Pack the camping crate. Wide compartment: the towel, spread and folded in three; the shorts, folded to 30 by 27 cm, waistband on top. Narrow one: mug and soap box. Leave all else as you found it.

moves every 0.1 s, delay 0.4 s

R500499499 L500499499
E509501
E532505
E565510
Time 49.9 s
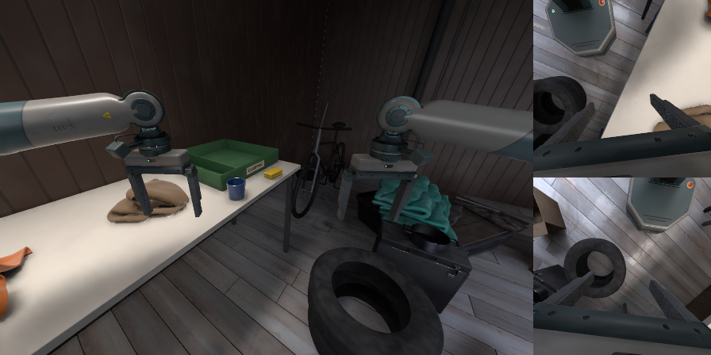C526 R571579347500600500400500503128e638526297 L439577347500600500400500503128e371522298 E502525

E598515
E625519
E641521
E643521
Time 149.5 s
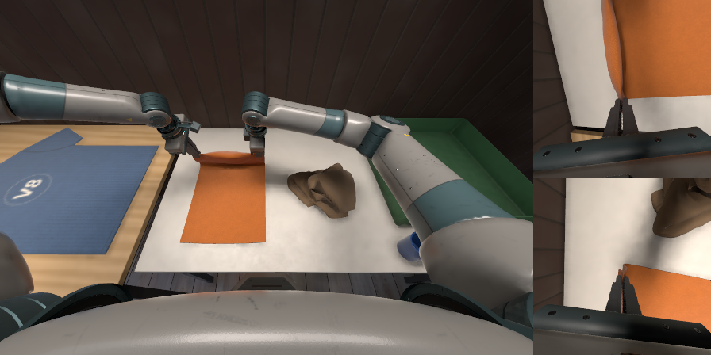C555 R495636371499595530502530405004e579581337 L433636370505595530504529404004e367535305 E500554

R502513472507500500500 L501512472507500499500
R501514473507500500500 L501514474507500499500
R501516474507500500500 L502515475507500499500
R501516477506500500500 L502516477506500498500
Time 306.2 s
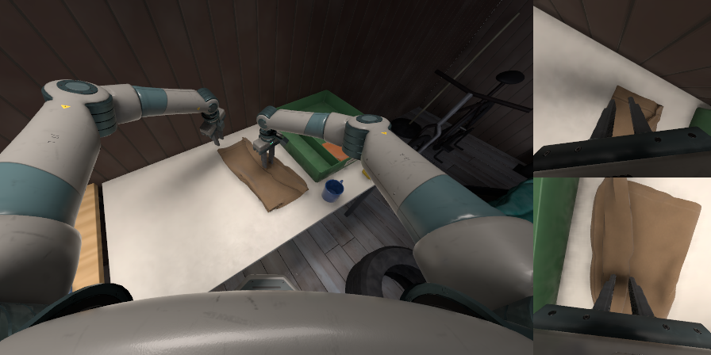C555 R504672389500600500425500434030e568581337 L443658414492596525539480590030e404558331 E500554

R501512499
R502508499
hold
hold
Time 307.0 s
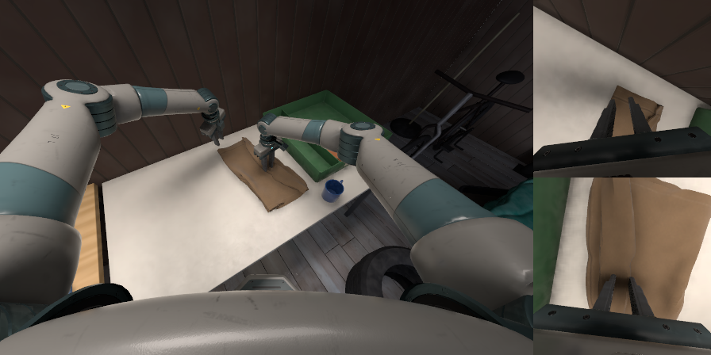C555 R504679389500600500425500434030e566585336 L443658414492596525539480590030e404558331 E500554

hold
R501501499
R501501499
R501502499
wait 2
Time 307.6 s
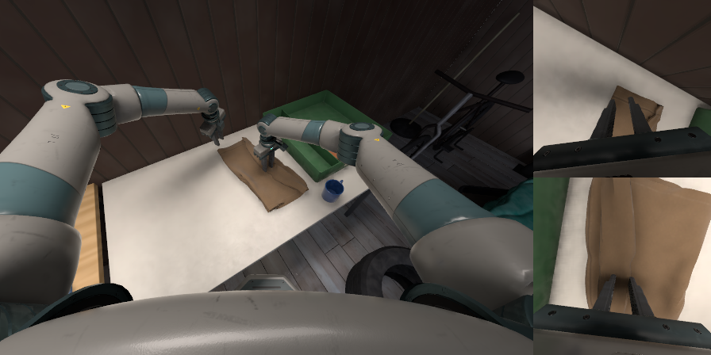C555 R504680389500600500425500434030e566585335 L443658414492596525539480590030e404558331 E500554

hold
R501499498500500500490
R501500498500500500490
R501500498500500500490
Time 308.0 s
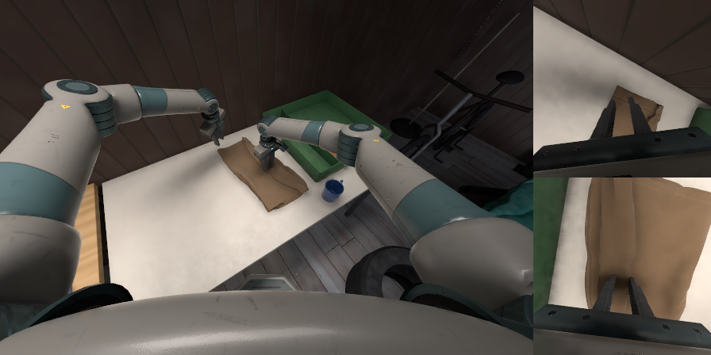C555 R504681389500600500425500434030e566586335 L443658414492596525539480590030e404558331 E500554

R500500499500500500490
R500500499500500500492
R500501499500500500495
hold
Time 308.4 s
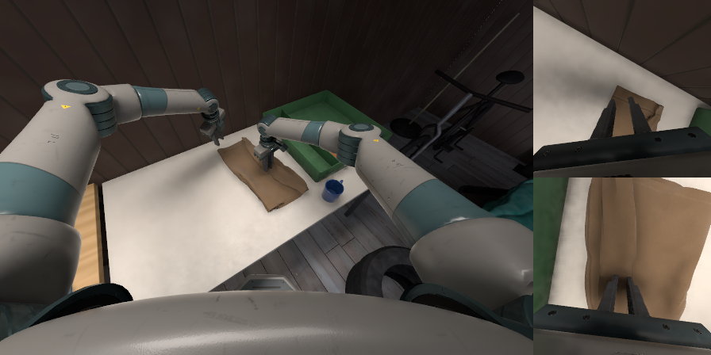C555 R504681389500600500425500434020e566586335 L443658414492596525539480590030e404558331 E500554

hold
hold
hold
hold
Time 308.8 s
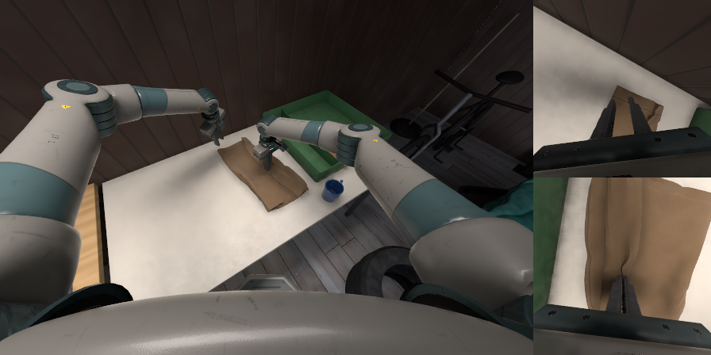C555 R504681389500600500425500434003e565586336 L443658414492596525539480590030e404558332 E500554

R502501499
hold
hold
hold
hold
hold
R501501499
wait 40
R502496499501500500500
R502491500501500499500
R504486501
R504483502501500498500
R505480503
R506479504501500499500
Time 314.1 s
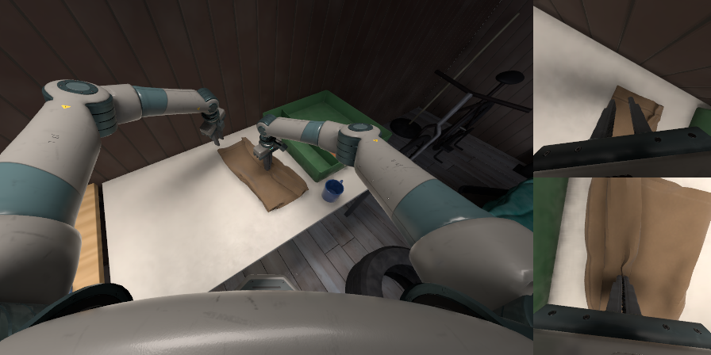C555 R504680389500600499425500434003e565586336 L443658414492596525539480590030e404558331 E500554

R509478506
R511478507500500501500
R513481508499500502500
R515484509
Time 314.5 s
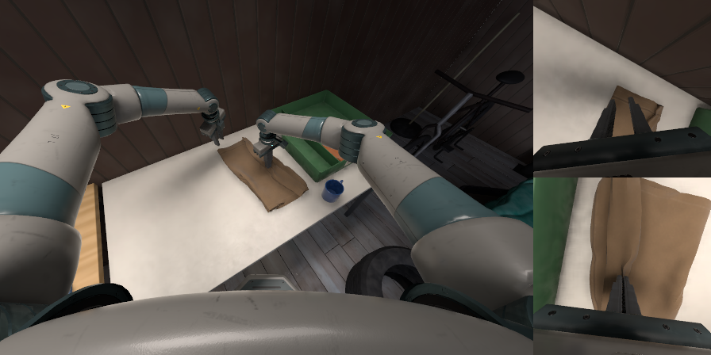C555 R505675390502600501425502434003e567583336 L443658414492596525539480590030e404558331 E500554

R516489510498500503500
R517494511497500504500
R517498512497500505500
R517499512497500506500
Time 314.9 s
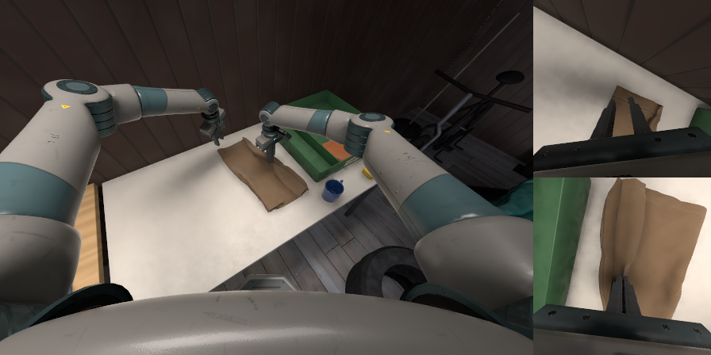C555 R508668393501600501425502434003e570579337 L443658414492596525539480590030e404558331 E500554

R517501512497500506500
R516503510497500506500
R513507509497500505500
R511510507497500505500
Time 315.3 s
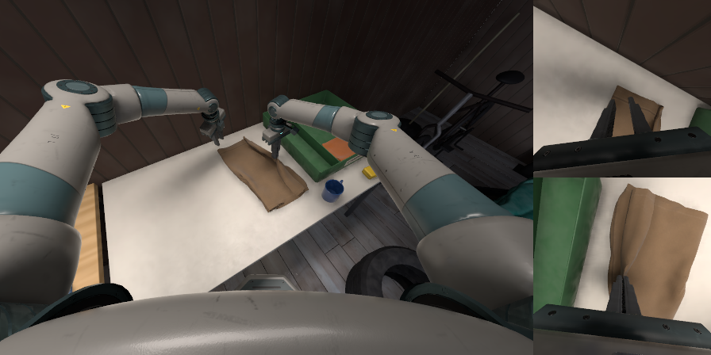C555 R514666397497600498425496434003e573578337 L443658414492596525539480590030e404558331 E500554

R508511505498500504500
R506511503498500503500
R504507501499500502500
hold
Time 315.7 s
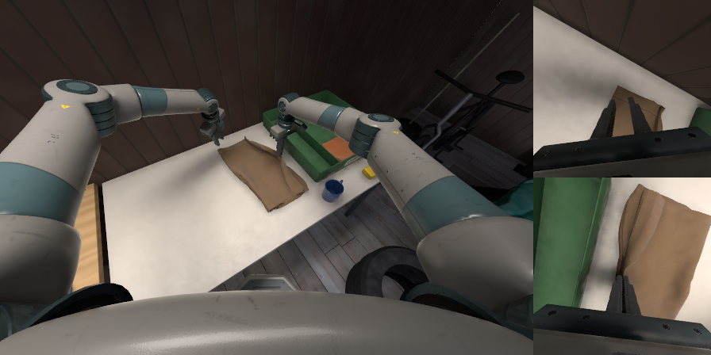C555 R518667401491599494426489434003e573580337 L443658414492596525539480590030e404558331 E500554

hold
R501499498501500500500
hold
hold
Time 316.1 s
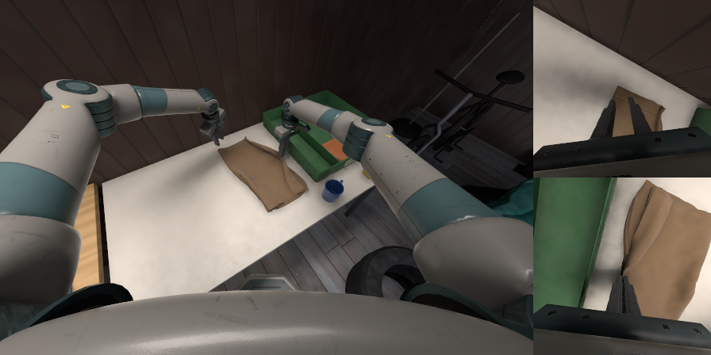C555 R521671403486599491427483434003e570583336 L443658414492596525539480590030e404558331 E500554

hold
R501499499501500499523
R502500499501500498500
R503501500502500496500
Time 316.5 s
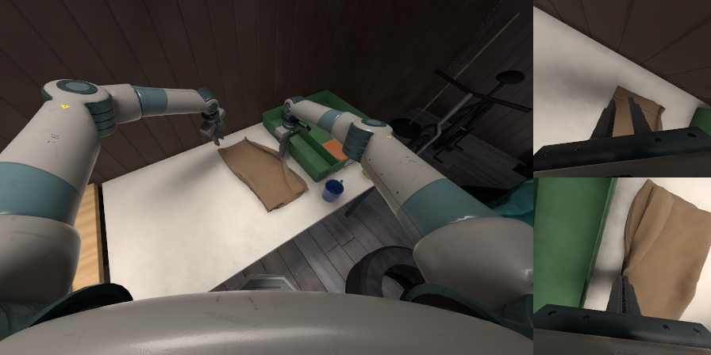C555 R521671403486599491427483434003e570583336 L443658414492596525539480590030e404558331 E500554

R503501500503500495500
R504501501504500494500
R506501501504500494500
R508501502504500494500
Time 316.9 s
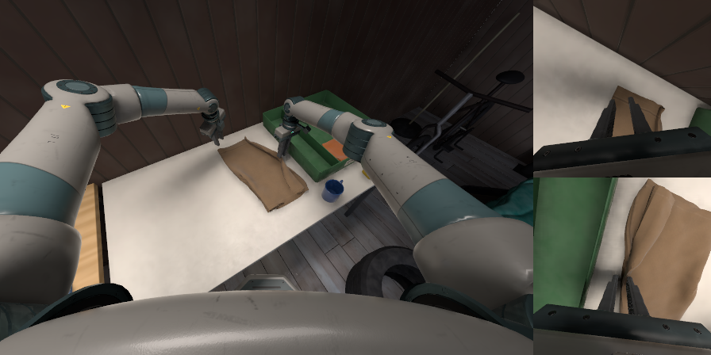C555 R521672403486599491426484434026e570583336 L443658414492596525539480590030e404558331 E500554

R508501503505500493500e494495502
R508500503505500492500
R508498503505500492500
R507492501504500494500
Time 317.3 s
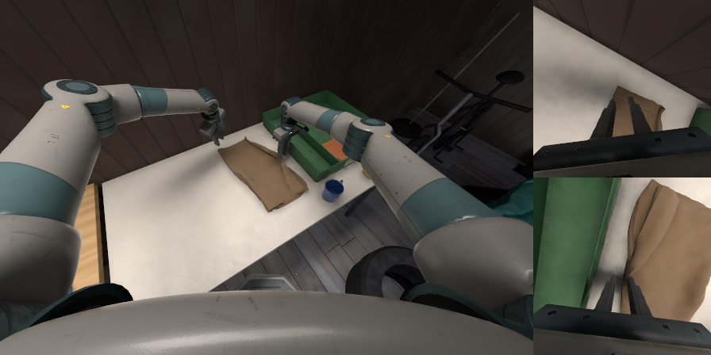C555 R522673404493600495426492434026e570583336 L443658414492596525539480590030e404558331 E500554

R505484499
R505477498502500498500
R504474496
R503476491500500500500
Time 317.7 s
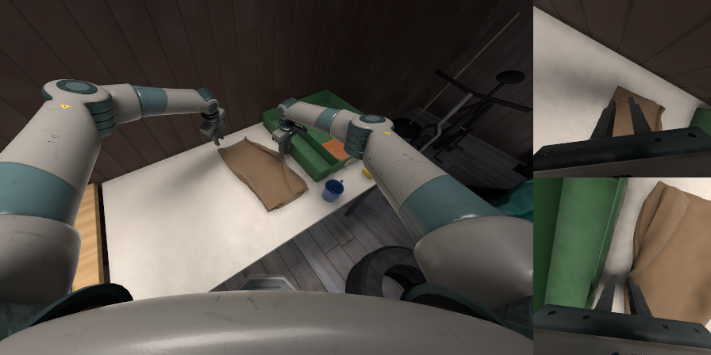C555 R525673406501600500425501434026e570580337 L443657414492596525539480590030e404558331 E500554

R504480487499501501500
R503484482498501502500
R504486477
R503487473498500502500
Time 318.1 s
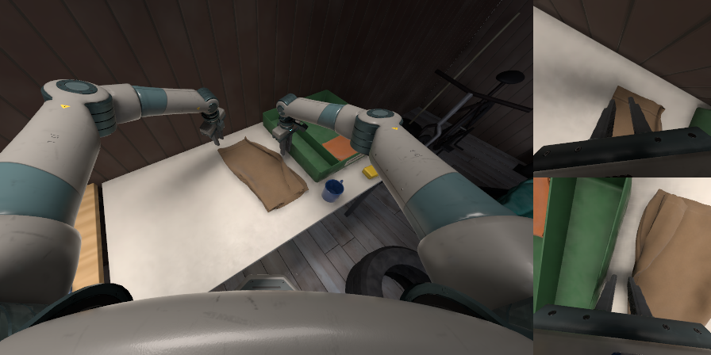C555 R526667406505600504426507434026e574576338 L443657414492596525539480590030e404558331 E500554

R504488470498500502500
R504490468498501502500e526495494
R504492468498501502500e524496494
R504495470498501502500e521497494
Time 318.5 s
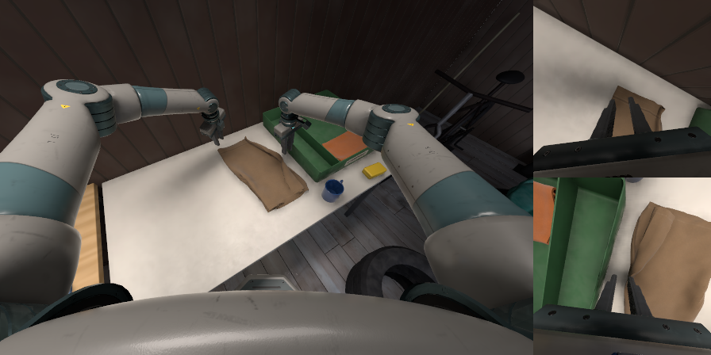C555 R527661401504600503425505434026e582573337 L443657414492596525539480590030e404558331 E500554

R504497471
R505498472499501501500
R505499473
R506500474
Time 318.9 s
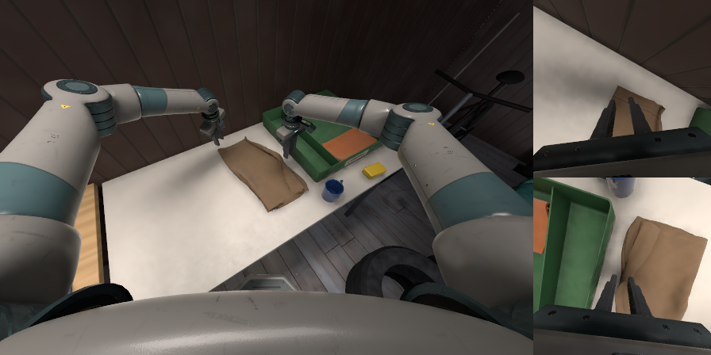C555 R529658391502600501424502435026e592572336 L443657414492596525539480590030e404558331 E500554

R505501474499501501500
R505502474
R505503476
R505503477500501500500
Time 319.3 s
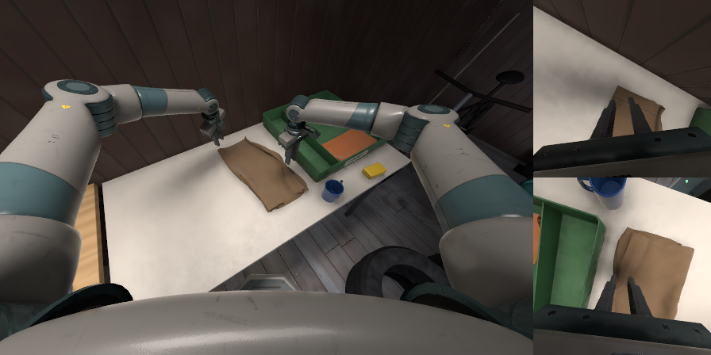C555 R530657381500600501424501435026e599571333 L443658414492596525539480590030e404558331 E500554

R505504479
R505504481
R504504482499501500500
R503504484e504501498
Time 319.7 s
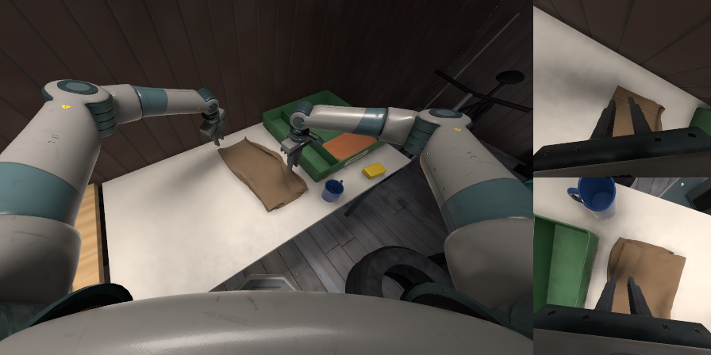C555 R532658373500600500423500436026e605573331 L443658414492596525539480590030e404558331 E500554

R503504486
hold
hold
hold
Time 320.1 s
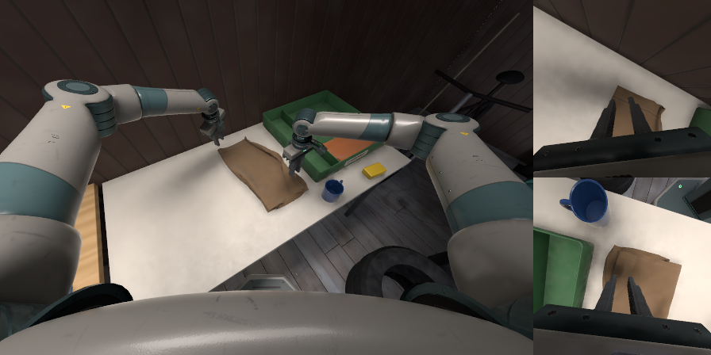C555 R534659367500600500422500437026e609574329 L443658414492596525539480590030e404558331 E500554

hold
hold
R500499498500498500540
R499499498500496500540
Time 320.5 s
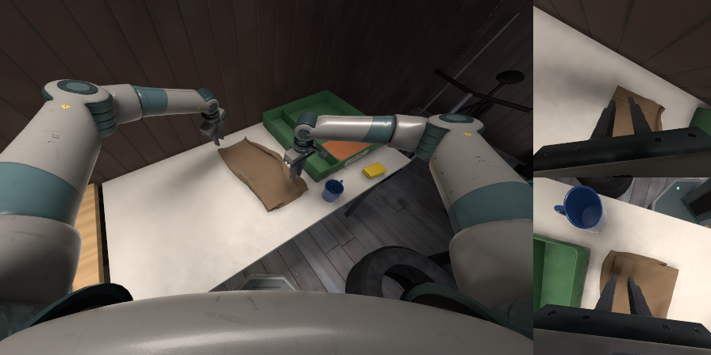C555 R535661363500600500422500437026e610574329 L443658414492596525539480590030e404558331 E500554

R498499498501494500540
R497499499501493500540
R497500499500492500533
R497500499500492500500
R496500499500491500500
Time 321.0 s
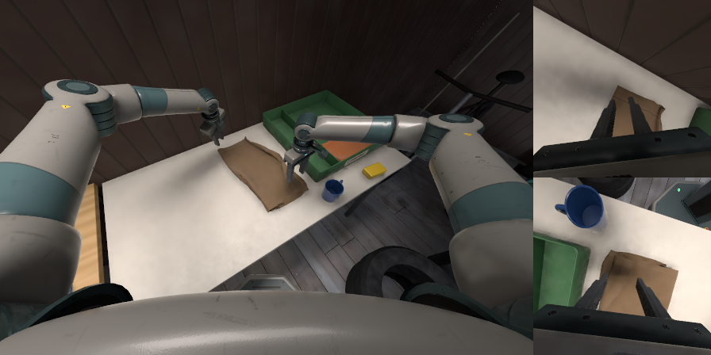C555 R534661363500600499424499435070e610574329 L443658414492596525539480590030e404558331 E500554

R496500499500491500500
R496500499500490500500
R496500499500489500500
R495501499500488500500
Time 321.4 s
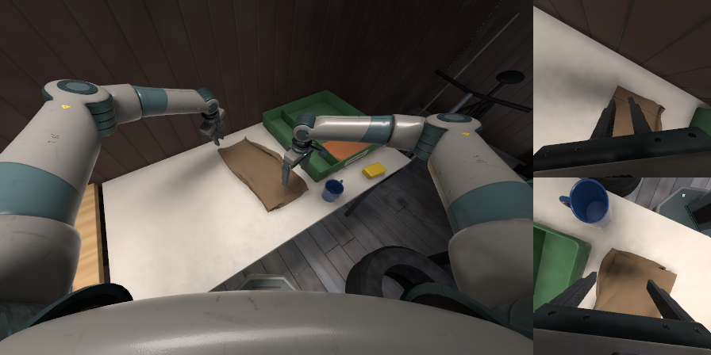C555 R533661363500600500430500428117e609574329 L443658414492596525539480590030e404558331 E500554

R495501498500488500500
R495501498500487500500
R495501498501487500500
R495502499501487500500
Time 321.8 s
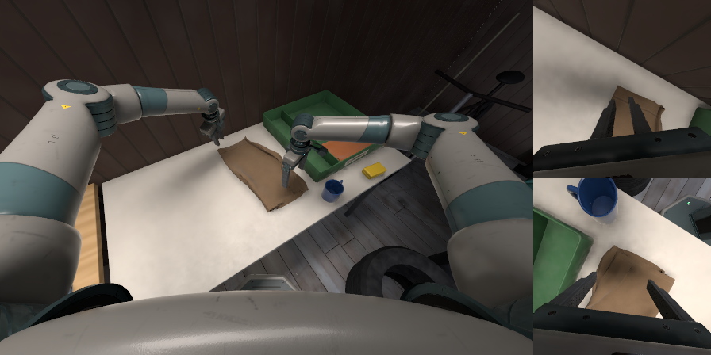C555 R532661363500600500440500420117e608574330 L443658414492596525539480590030e404558331 E500554

R495502499500487500500
R495502499500487500500
R494502499500487500500
R494503499500487500500
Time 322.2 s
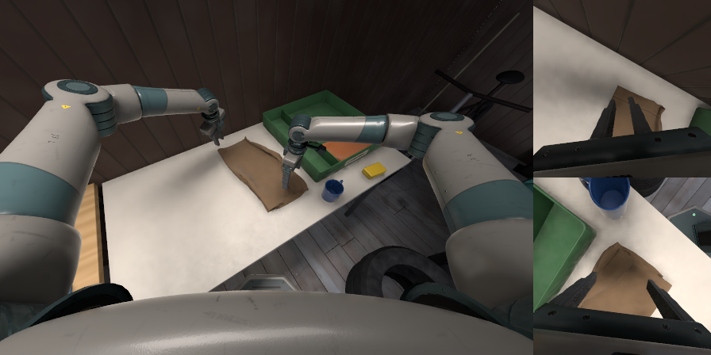C555 R530662363500600500453500412117e606574330 L443658414492596525539480590030e404558331 E500554

R495503499500487500500e491499504
R495503498500488500500
R495502499500488500500
R495503499500487500500
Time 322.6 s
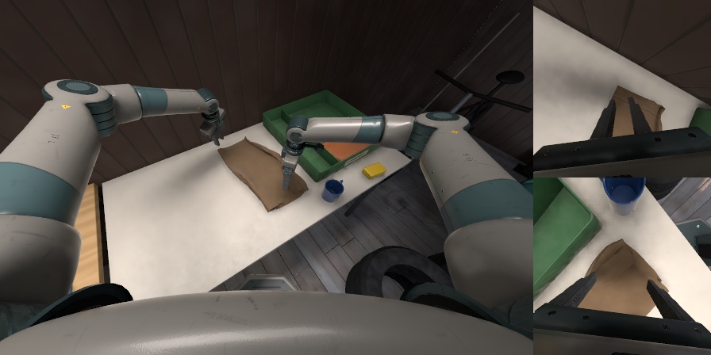C555 R528663363500600500467500405117e605574331 L443658414492596525539480590030e404558331 E500554

R495503499500487500500
R495503499501487500500
R494503499501487500500
R494503499500487500500
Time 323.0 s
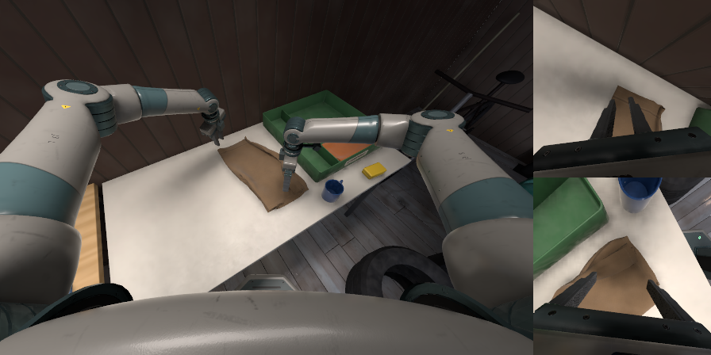C555 R526665363500600500482500402117e602574332 L443658414492596525539480590030e404558331 E500554

R494504498500487500500
R494504498500487500500
R494504499500487500500
R493504499500488500500
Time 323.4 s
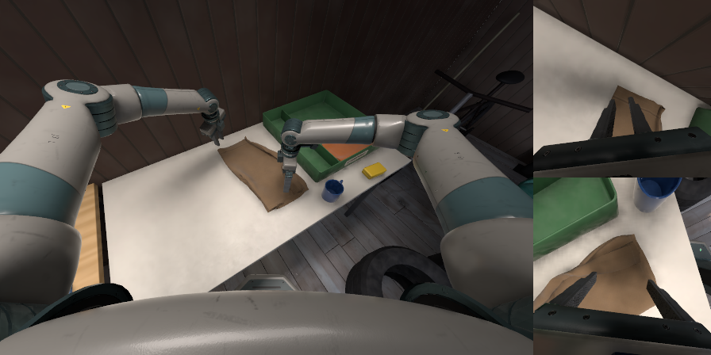C555 R524666363500600500498500400117e601574332 L443658414492596525539480590030e404558331 E500554

R493505499500488500500
R493506499500487501500
R494506499500487501500
R495507499500488500500
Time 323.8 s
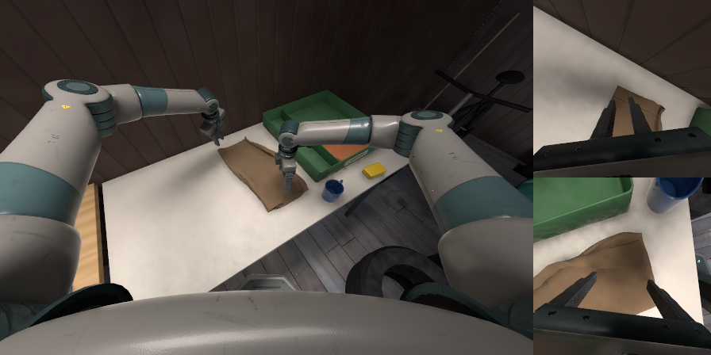C555 R522668362500600500514500401117e598575333 L443658414492596525539480590030e404558331 E500554

R496507499501488500500
R496508500501489500500
R497508500500490500500e492502502
R498508499500491500500
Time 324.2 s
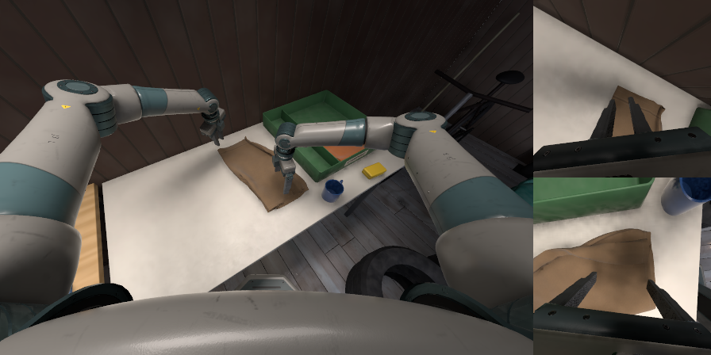C555 R520670362500600499527499404117e596576334 L443658414492596525539480590030e404558331 E500554

R499508500500491500500
R500510500500491500500
R501512501500492500500
R502514501500493500500
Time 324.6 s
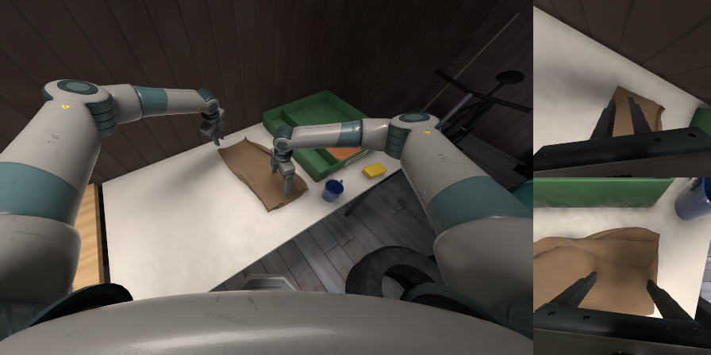C555 R518673363500600500541500409117e594577334 L443658414492596525539480590030e404558331 E500554

R503514501501494500500
R502510501
hold
hold
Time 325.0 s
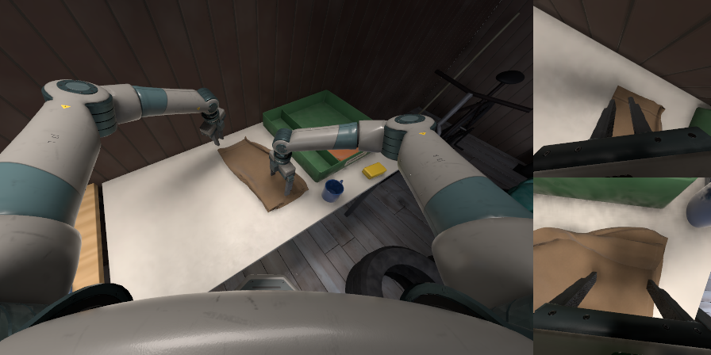C555 R518676363500600499549499413117e592578334 L443657414492596525539480590030e404558331 E500554

hold
R504499501
R507499503
R511500506
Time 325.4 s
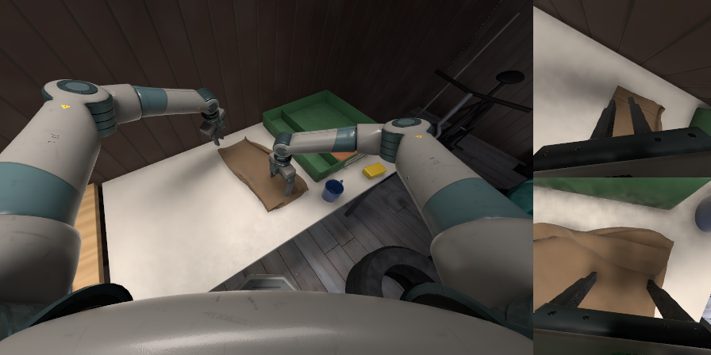C555 R519680364500600500554500416117e592580334 L443657414492596525539480590030e404558331 E500554

R512500507
R515500509
R516499510
R517499511
R517499510
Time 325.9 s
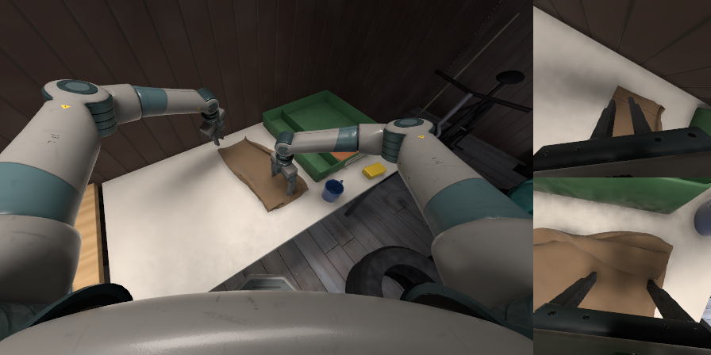C555 R521681365500600500554500416117e593580333 L443658414492596525539480590030e404558331 E500554

R518499511
R519499511
R518499511
R518499511
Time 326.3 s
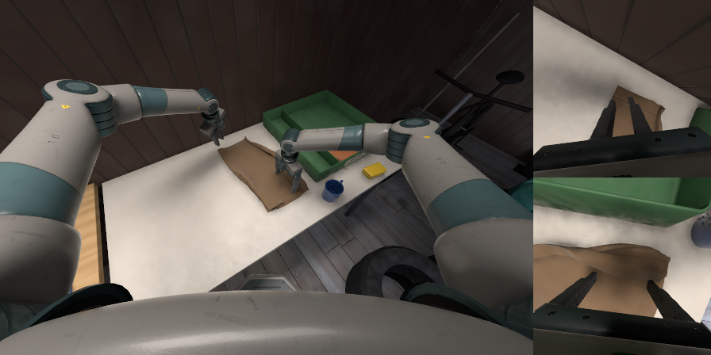C555 R526681368500600500554500416117e596580333 L443658414492596525539480590030e404558331 E500554

R518499511e503497500
R518499510500500500500
R518499510
R518499510
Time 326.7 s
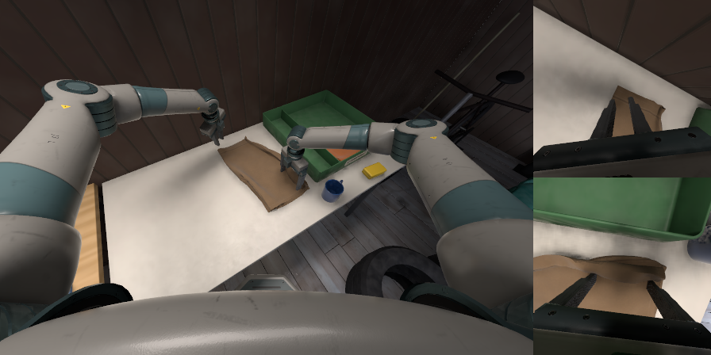C555 R532681373500600500554500416117e599580332 L443658414492596525539480590030e404558331 E500554

R516499510
R515499509
R513499507
R511499505
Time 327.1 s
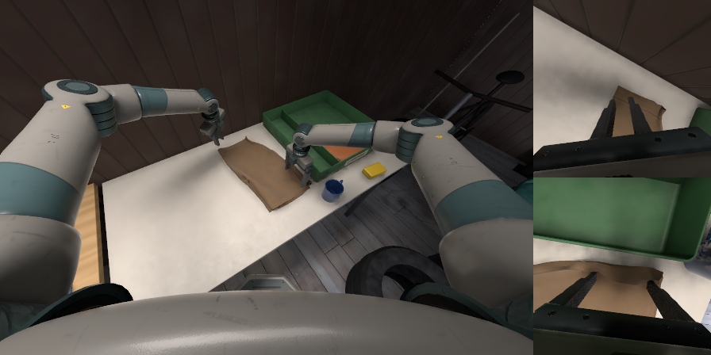C555 R539681377500600500554500416117e601578331 L443658414492596525539480590030e404558331 E500554

R507499503
hold
hold
hold
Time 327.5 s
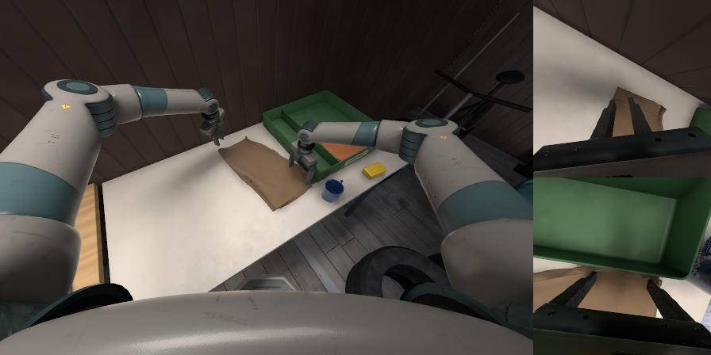C555 R543681380500600500554500416116e603578330 L443658414492596525539480590030e404558331 E500554

hold
R500493499500500500490
R500486499500500500490
R499477499500500500490
R497472499500500500490
R493467500500500500460
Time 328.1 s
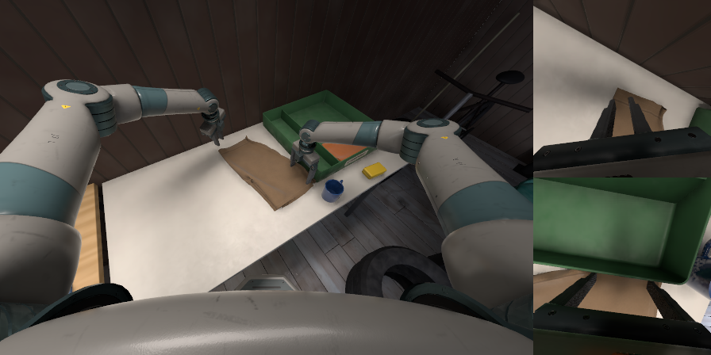C555 R545681381500600500554500416117e604578330 L443658414492596525539480590030e404558331 E500554

R491465503500500500460e496481506
R488466505500500500485e492482507
R486469508e488484508
R483474509501500501500e484489509
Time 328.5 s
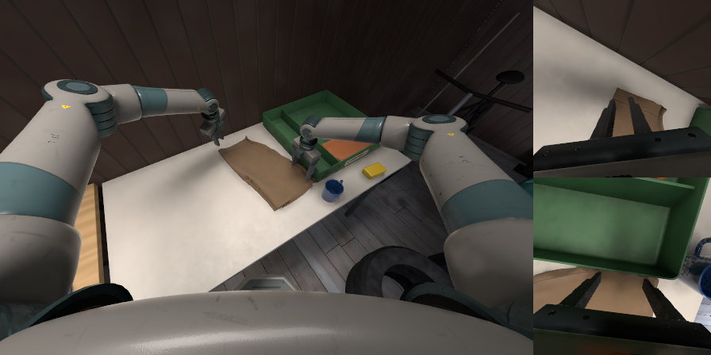C555 R544675381500600500554500416097e605575330 L443658414492596525539480590030e404558331 E500554

R481478512
R478481514502500502500
R475483516503500502500
R474486518503500502500
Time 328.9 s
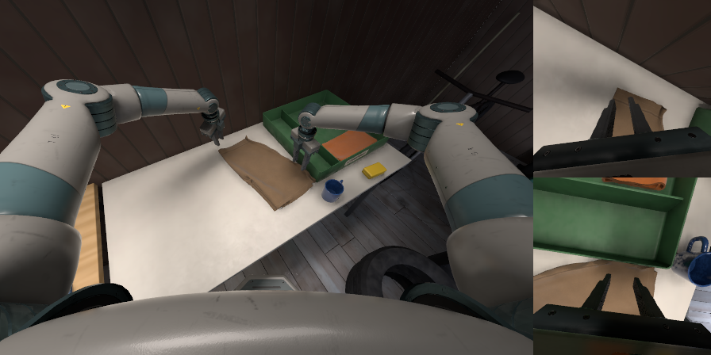C555 R541664383500600500554500416052e604568332 L443657414492596525539480590030e404558331 E500554

R474489518503500501500
R476492517503500501500
R479495515
R487497510502500501500
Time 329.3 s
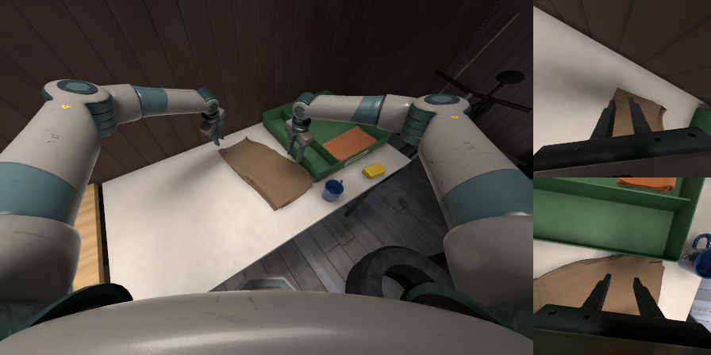C555 R533656388498600502554503416052e599565335 L443658414492596525539480590030e404558331 E500554

hold
R499499500
hold
hold
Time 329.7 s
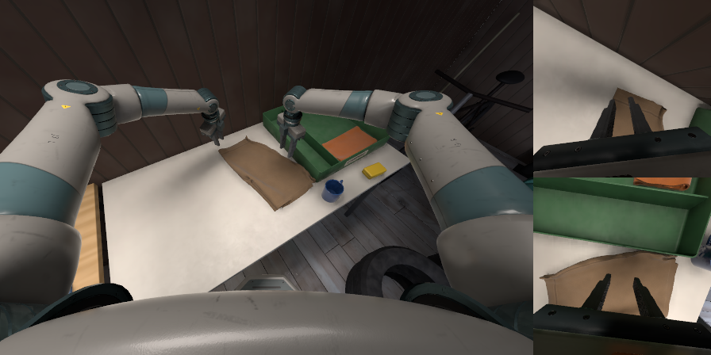C555 R525653394497600505554506416052e590565337 L443658414492596525539480590030e404558331 E500554

hold
hold
B501499501
L502499498 B501498502
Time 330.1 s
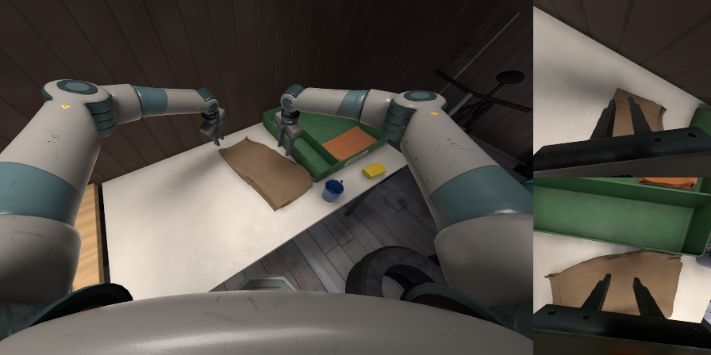C555 R523653395496600506554507416052e589565338 L443658414492596525539480590030e404558331 E500554

L503499498500501500500 B502498503
L504499498 B502497503
L503498498 B503496504
L504498497500501500500 B503496505
L504498497 B504496506
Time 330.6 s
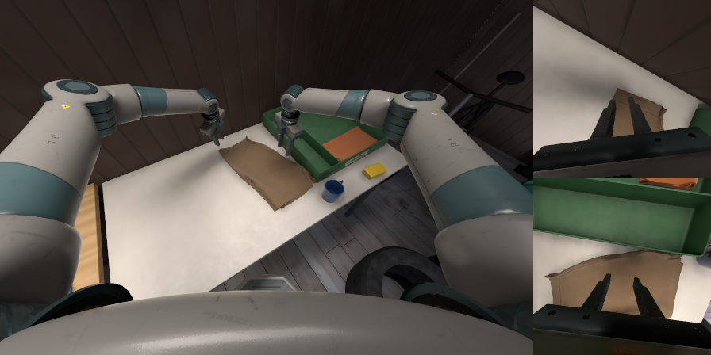C555 R523653395496600506554507416052e589565338 L443658414492596525539480590030e404558331 E500554

L505499497500502500500 B504495507
L505499497 B505494508
L506499496500502500500 B505493508
L507498496500502500500 B506493509
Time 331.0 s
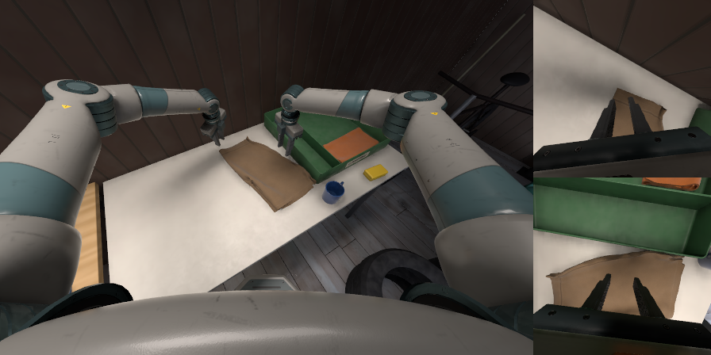C555 R523653395496600506554507416052e589565338 L444658413492596525540480589030e404558331 E500554

L507499496501503500500 B506492510
L507498496501503500500 B507492510
L507499495500503500500 B507491511
L508498495500503500500 B507491511
